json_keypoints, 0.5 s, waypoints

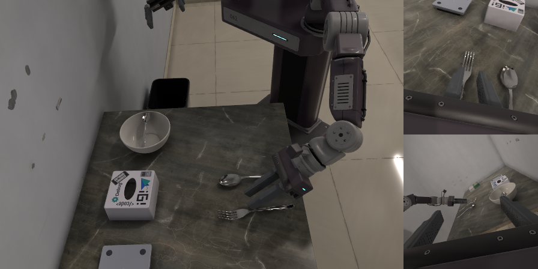R 385 -207 223, 59 80 -7, 73 -57 -38, 110. L 639 386 51, 66 -42 -63, -59 -81 -7, 26. Camera 1004 676 802, -42 -53 -74, -72 69 -8
{"right": {"points": [314.5, -303.1, 231.6, 337.9, -169.6, 247.8, 432.7, -243.5, 198.4]}, "left": {"points": [560.6, 436.3, 126.1, 626.0, 367.2, 49.5, 652.9, 404.3, 52.8]}}

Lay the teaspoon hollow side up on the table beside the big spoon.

{"right": {"points": [314.5, -303.8, 231.4, 337.9, -170.3, 247.6, 432.7, -244.2, 198.2]}, "left": {"points": [549.6, 232.8, 215.4, 626.8, 192.8, 129.6, 631.1, 238.2, 124.5]}}
